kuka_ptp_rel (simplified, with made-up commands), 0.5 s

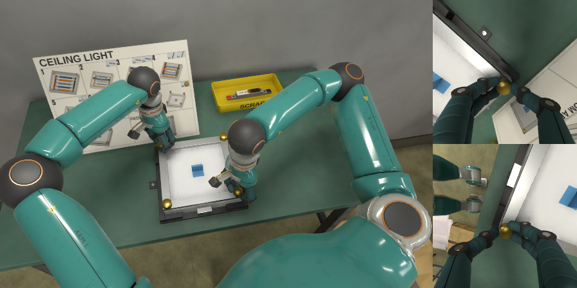R joints 129 51 -68 129 -73 93 -83, 341 -39 74, 1 -2 -100, 98 18 1, 15, tips 0 -18 145, 12 13 146, -12 17 146. L joints 138 55 -95 86 -69 83 85, 571 99 72, 1 -1 -100, 89 46 0, 15, tips 0 17 145, 12 -15 146, -12 -15 146. Torso joints 311. Base. Camera 65 158 738, 53 -25 -81, -41 -91 1

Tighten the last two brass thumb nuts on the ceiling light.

R: PTP_REL {A1 4.12, A2 0.88, A3 -5.12, A4 -0.69, A5 1.63, A6 -3.92, A7 57.29}
R: GRIP(0.5)
R: SET_thumb({thumb_x 0.0, thumb_y 3.5, thumb_z -1.3})
R: SET_index({index_x 0.0, index_y -2.7, index_z -0.8})
R: SET_middle({middle_x 0.0, middle_y -2.7, middle_z -2.0})
L: PTP_REL {A1 -3.88, A2 -0.04, A3 5.98, A4 0.08, A5 -3.41, A6 3.29, A7 -57.93}
L: GRIP(0.6)
SET_torso({t1 0.9})
